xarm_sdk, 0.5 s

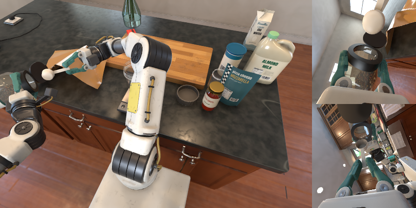R 388 -379 281, 35 93 11, -21 20 -96, 8. L 476 -268 275, 72 -69 0, -2 -2 -100, 70. Camera -34 -72 663, 18 -55 -82, -95 -32 0
right.set_servo_cartesian([388.1, -379.1, 280.5, -83.2, 15.5, -19.0])
right.set_gripper_position(100)
left.set_servo_cartesian([475.5, -267.8, 274.6, -89.8, -1.6, -133.8])
left.set_gripper_position(823)

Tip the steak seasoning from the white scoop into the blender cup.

right.set_servo_cartesian([394.4, -372.9, 277.4, -82.0, 17.5, -18.9])
right.set_gripper_position(0)
left.set_servo_cartesian([475.0, -267.9, 275.3, -89.6, -0.9, -133.8])
left.set_gripper_position(711)
